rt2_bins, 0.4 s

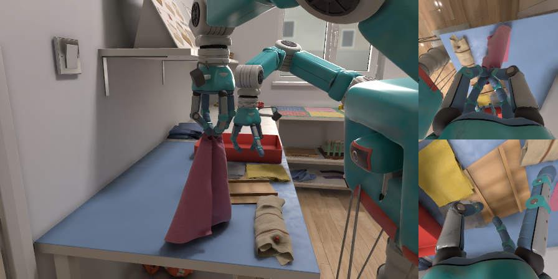R 403 -218 129, 0 1 -100, 89 46 1, 27, tips 0 -20 123, 92 0 112, 0 20 123, -95 0 110. L 469 83 246, -1 1 -100, 83 56 0, 4, tips 0 8 119, 8 0 120, 0 -9 120, -8 0 120. Base. Camera 405 646 371, 12 -96 -24, -99 -13 0

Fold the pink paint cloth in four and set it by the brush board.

0 128 128 128 128 128 128 200 128 128 128 128 128 128 128 128 128 128 128 128 122 118 164 128 128 139 255 128 128 128 128 128 128 128 128 128 128 128 128 128 128 128
